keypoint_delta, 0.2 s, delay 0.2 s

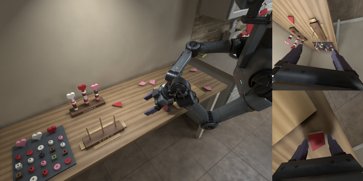R 227 875 846, -1 100 0, 14 0 -99, 62. L 51 605 601, -70 71 9, -1 12 -99, 94. Base. Camera 903, -1 64 77, 100 1 0

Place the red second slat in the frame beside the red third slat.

R499501500504501477497501524 L500500500 B500500500
